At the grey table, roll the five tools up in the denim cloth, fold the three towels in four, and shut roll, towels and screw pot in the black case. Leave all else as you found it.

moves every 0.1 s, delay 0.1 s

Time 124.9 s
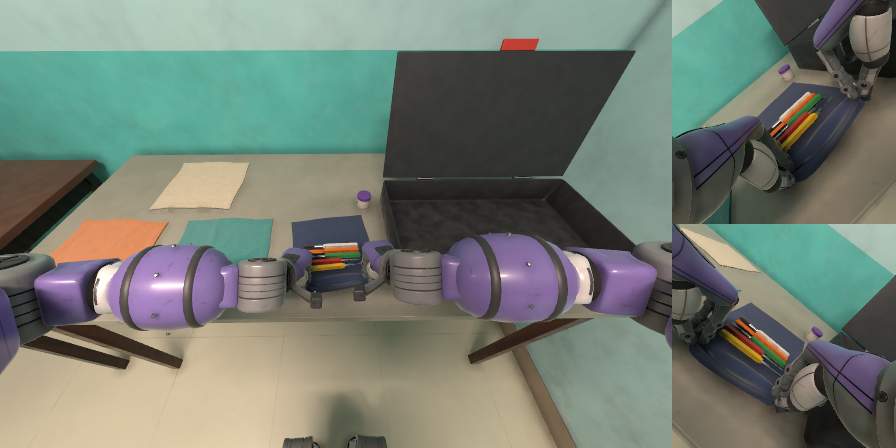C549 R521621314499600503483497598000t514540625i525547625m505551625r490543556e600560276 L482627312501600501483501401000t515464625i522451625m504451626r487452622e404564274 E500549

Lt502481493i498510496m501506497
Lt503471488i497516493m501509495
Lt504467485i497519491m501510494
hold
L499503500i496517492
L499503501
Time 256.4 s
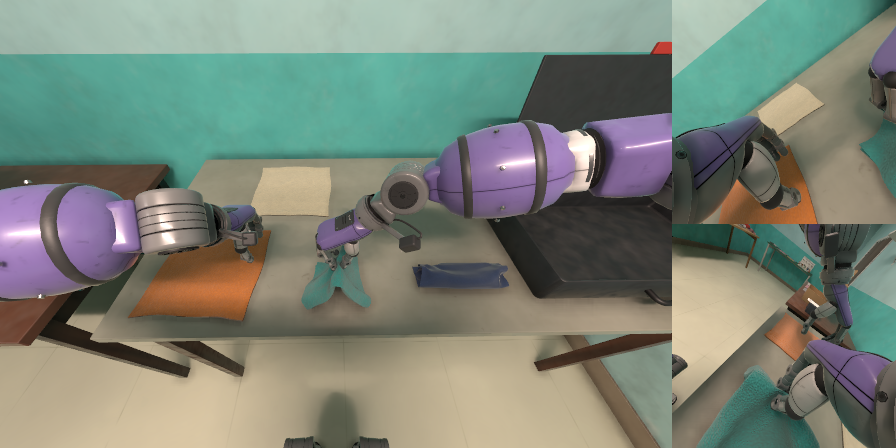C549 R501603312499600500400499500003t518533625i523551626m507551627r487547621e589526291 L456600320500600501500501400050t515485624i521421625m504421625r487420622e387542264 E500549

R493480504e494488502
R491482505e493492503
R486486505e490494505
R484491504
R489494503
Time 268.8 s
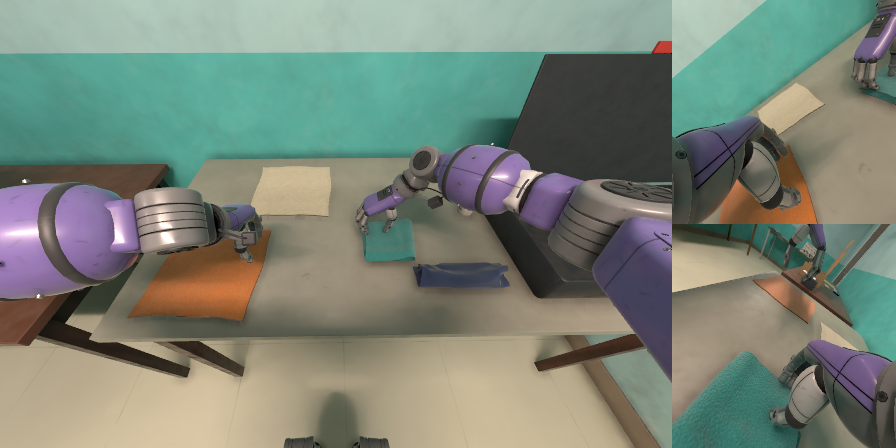C549 R529622350505600500400505500035t515522624i521572625m504572625r488573621e583551291 L456599320500600501500501400050t515485624i521421625m504421625r487420622e387542264 E500549

R500507500
R500507500
R500505500
R500505500
hold
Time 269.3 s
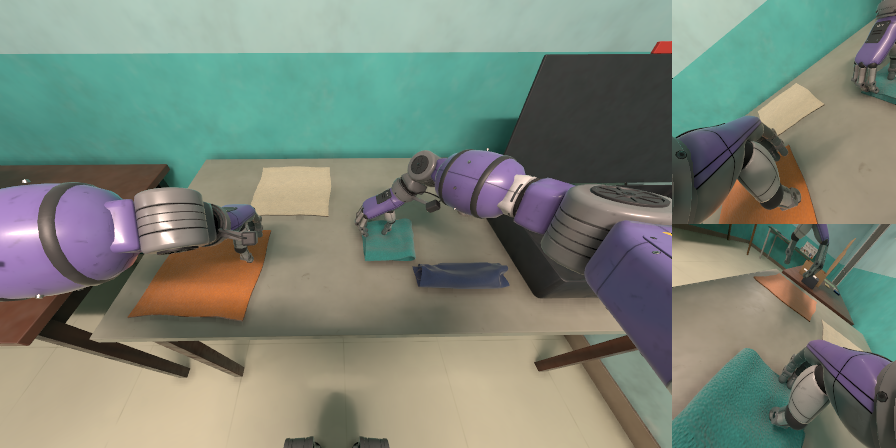C549 R529625350505600500400505500036t515521624i521572625m504572625r488573621e582553292 L456599320500600501500501400050t515485624i521421625m504421625r487420622e387542264 E500549

R501504500 L500500501
R501504500500500500500m500501501
hold
Rt499502500i500498500m500498500r500498500
R502504499t499504500i500496500m500495500r500496500
R503504500r500496500
R503504500t500504500i500496500m500495500r500496500
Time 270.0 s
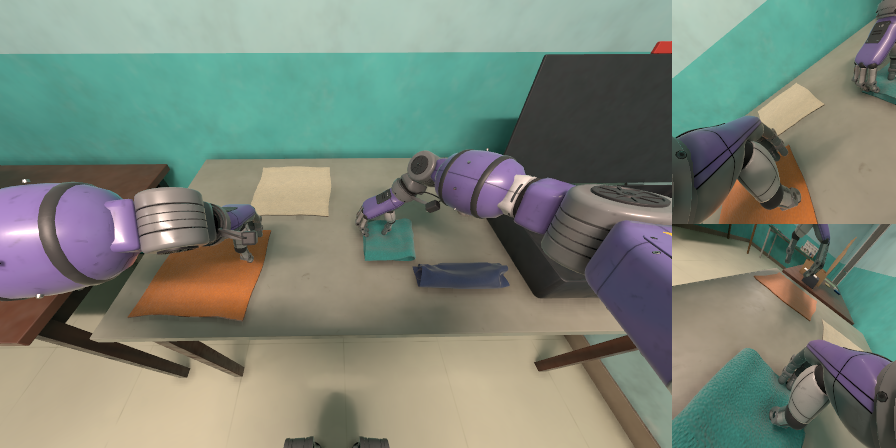C549 R529625350505600500400505500032t515522624i521570625m504569625r488570621e582553292 L456599320500600501500501400050t515485624i521421625m504421625r487420622e387542264 E500549

R503504499t499504500i500496500m500495500r500496500
R504504499i500496500m500495500r500496500
R504504500t500504500i500496500m500495500r500496500
R503504500t500504500i500495500m500495500r500496500
R503504500i500495500m500494500r500496500
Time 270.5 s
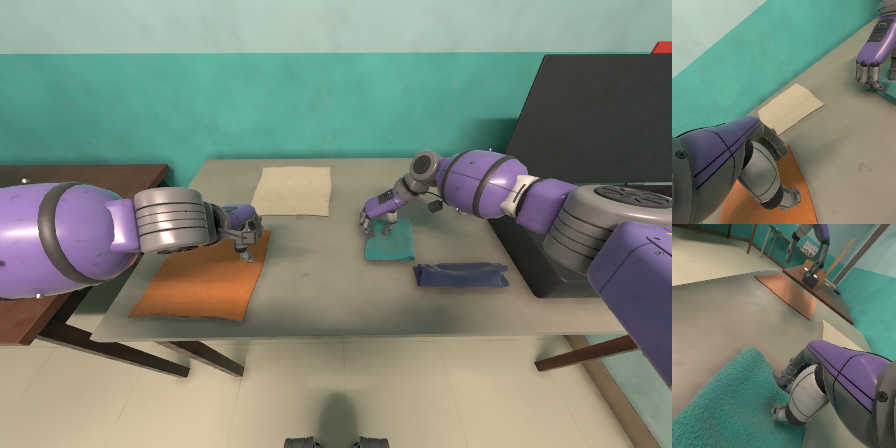C549 R531625350505600500400505500022t516527624i521565625m504562626r488564621e582553291 L456599320500600501500501400050t515485624i521421625m504421625r487420622e387542264 E500549

R504504499t499504500i500495500m500494499r500496500
R504504499t499504500i500494500m500493499r500496500
R504504500t499505500i500494499m500493499r500496500
R504504500t499505500i500493499r500496500
Rt499501500i500492499m500498499r500496500
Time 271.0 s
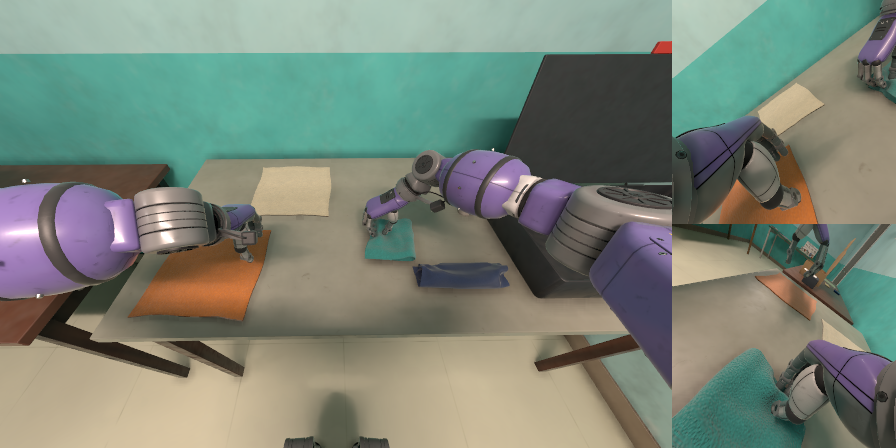C549 R532624350505600500400505500014t516529625i521559626m504557626r488558621e583553291 L456599320500600501500501400050t515485624i521421625m504421625r487420622e387542264 E500549

Rr500496500
Ri500492499r500495500
Rt500510498i499494498m501496499r500494500
Rt501521494i499489495m501493497
Rt503531489i498484492m501490496
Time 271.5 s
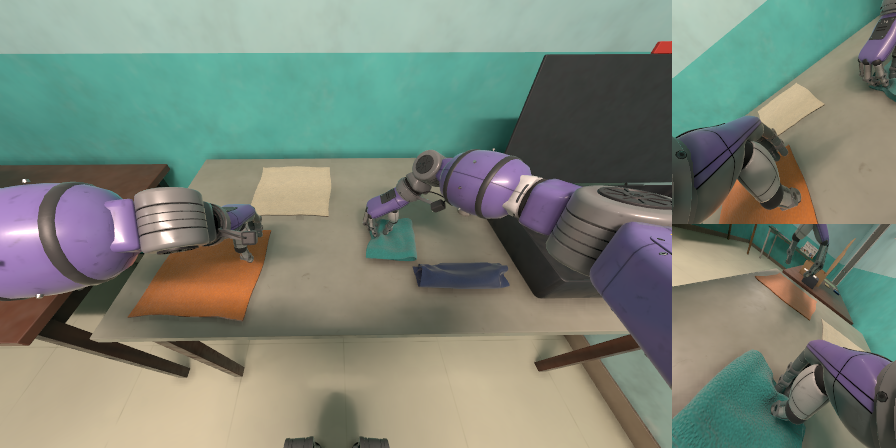C549 R532624350505600500400505500012t515528625i521555626m504556626r487551622e583553291 L456599320500600501500501400050t515485624i521421625m504421625r487420622e387542264 E500549

Rt503532487i499483492m500490495r500498500
Rt503530488
R501504499
R502501499t502529488m501491496
R503497499500501500500t502530488r500498500
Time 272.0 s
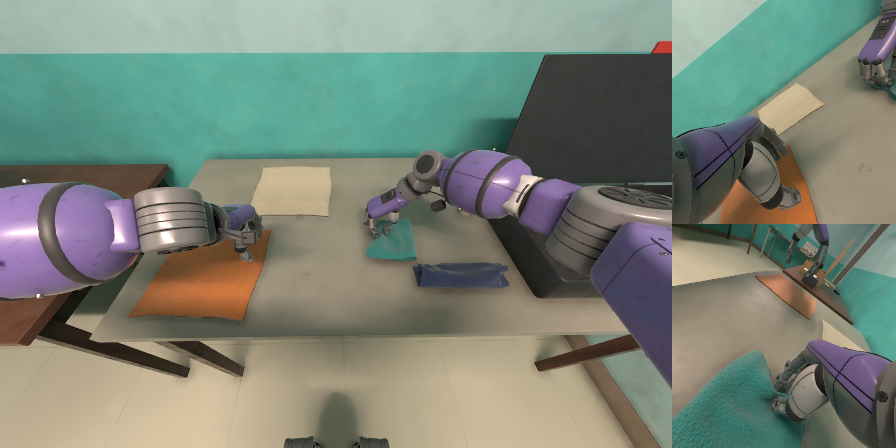C549 R532624350505600500400505500006t516532624i525552625m503554625r487549622e583552291 L456599320500600501500501400050t515485624i521421625m504421625r487420622e387542264 E500549

R503494500500502500500i494485494m501490496
R503492500500502500500
R502491500500502500500t502529488i495484493
R502491501500502500500t503529488i498482492m502489496
R502491501500502500500
